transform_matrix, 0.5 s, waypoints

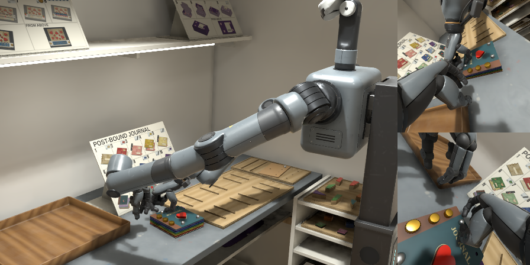R 610 179 38, 3 3 -100, 94 33 4, 8, tips 17 29 107, 25 63 109, 6 44 74, -13 40 65. L 604 308 87, -1 0 -100, -18 98 0, 29, tips 17 -24 124, 26 -70 125, 6 -70 124, -13 -40 67. Base. Camera -352 1505 806, 50 -82 -27, -85 -53 3
right matrix: -0.334 0.942 0.035 0.610 0.942 0.333 0.025 0.179 0.012 0.041 -0.999 0.038; gripper: 0.008; thumb: 0.017 0.029 0.107; index: 0.025 0.063 0.109; middle: 0.006 0.044 0.074; ring: -0.013 0.040 0.065
left matrix: -0.983 -0.182 -0.006 0.604 -0.182 0.983 0.001 0.308 0.006 0.002 -1.000 0.087; gripper: 0.029; thumb: 0.017 -0.024 0.124; index: 0.026 -0.070 0.125; middle: 0.006 -0.070 0.124; ring: -0.013 -0.040 0.067
base: 0.000 0.000 0.000

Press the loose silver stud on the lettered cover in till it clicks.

right matrix: -0.335 0.942 0.034 0.607 0.942 0.334 0.026 0.181 0.013 0.040 -0.999 0.051; gripper: 0.001; thumb: 0.017 0.033 0.107; index: 0.025 0.056 0.109; middle: 0.006 0.044 0.075; ring: -0.013 0.040 0.067
left matrix: -0.983 -0.182 -0.006 0.604 -0.182 0.983 0.002 0.308 0.006 0.003 -1.000 0.087; gripper: 0.030; middle: 0.006 -0.070 0.125; ring: -0.013 -0.040 0.066
